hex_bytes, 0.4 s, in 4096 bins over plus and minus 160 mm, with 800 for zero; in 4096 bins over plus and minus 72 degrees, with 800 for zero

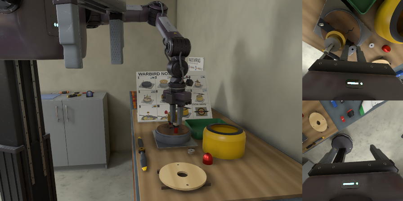R -79 4 324, 0 100 0, -30 0 -95, 110. L 98 258 804, 0 100 0, 66 0 -75, 24. Base. Camera 374, 0 21 98, 100 1 0

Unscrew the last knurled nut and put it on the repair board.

8008008008008008000008017F97FF8037FA263E84800800800
